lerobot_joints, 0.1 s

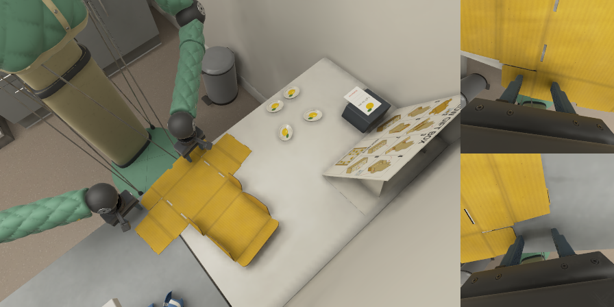R joints 15 52 -60 115 38 -77 62, 472 -260 23, 1 0 -100, -10 -100 0, 56. L joints 14 27 -54 108 27 -93 51, 510 56 23, 0 0 -100, -9 -100 0, 57. Torso joints 945. Base. Camera 961 -180 967, -32 30 -90, 81 58 -10
{"right_j1.pos": 15.2, "right_j2.pos": 51.8, "right_j3.pos": -59.6, "right_j4.pos": 115.1, "right_j5.pos": 38.2, "right_j6.pos": -76.9, "right_j7.pos": 62.3, "right_grip.pos": 51, "left_j1.pos": 14.0, "left_j2.pos": 27.2, "left_j3.pos": -54.3, "left_j4.pos": 107.8, "left_j5.pos": 27.0, "left_j6.pos": -92.8, "left_j7.pos": 51.0, "left_grip.pos": 52, "t1.pos": 945.0, "forward.pos": 0.0, "left.pos": 0.0, "turn_left.pos": 0.0}

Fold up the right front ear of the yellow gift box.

{"right_j1.pos": 14.8, "right_j2.pos": 51.4, "right_j3.pos": -59.8, "right_j4.pos": 114.1, "right_j5.pos": 37.7, "right_j6.pos": -76.2, "right_j7.pos": 62.1, "right_grip.pos": 51, "left_j1.pos": 13.7, "left_j2.pos": 27.0, "left_j3.pos": -54.6, "left_j4.pos": 106.7, "left_j5.pos": 26.5, "left_j6.pos": -91.8, "left_j7.pos": 50.7, "left_grip.pos": 52, "t1.pos": 945.0, "forward.pos": 0.0, "left.pos": 0.0, "turn_left.pos": 0.0}
